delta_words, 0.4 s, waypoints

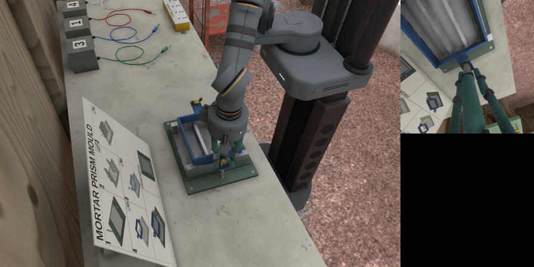R 77 786 566, 1 100 0, 83 -1 56, 34. Base. Camera 894, 1 77 64, 100 -1 0

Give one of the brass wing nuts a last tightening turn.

R left 1 up 13 near 1 cw 1 open 36 B500500500
